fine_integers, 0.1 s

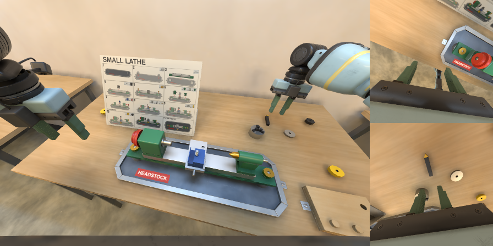R 605 -394 92, -23 10 -97, -34 -94 -2, 31. L 397 297 192, 1 0 -100, 1 -100 0, 69. Base. Head 0 46. Camera 198 -1 442, 69 0 -72, 0 -100 0
60514,-39395,9245,-30127,5329,3777,3075,39674,29688,19204,-31405,-117,-181,6870,0,0,0,5,8084

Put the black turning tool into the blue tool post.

60506,-39320,9278,-30135,5332,3773,3075,39664,29767,19182,-31414,-117,-181,6870,170,-1057,47,-1,8085
